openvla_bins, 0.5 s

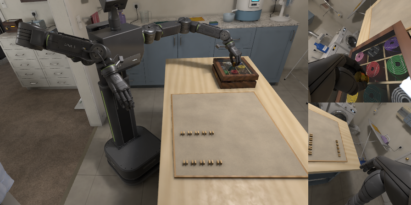R -117 -7 797, 6 81 59, 65 41 -64, 81, tips 13 -10 103, 18 89 104, 3 90 105, -11 90 102, -24 88 86. L 547 -263 1358, 17 81 56, -52 -41 75, 11, tips 13 -30 104, 21 -54 105, 5 -53 105, -9 -36 47, -18 -35 43. Base. Camera 723, -7 -81 -59

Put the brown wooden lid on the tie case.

128 128 128 128 128 128 255 128 128 128 128 128 128 128 128 128 128 128 128 128 128 128 125 132 127 128 128 128 0 128 128 128 128 128 128 128 128 128 128 128 128 128 128 128 128 128 128
